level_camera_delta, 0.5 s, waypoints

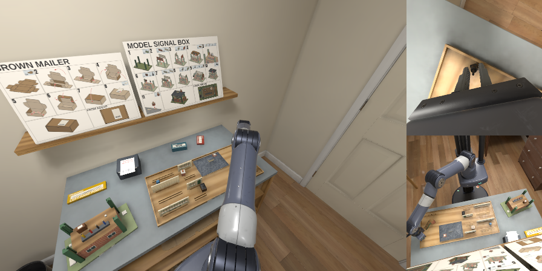R 248 725 766, 6 99 16, 94 0 -34, 23. Base. Camera 755, 0 62 79, 100 0 0

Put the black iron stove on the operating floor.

R500500500500500500487 B500500500
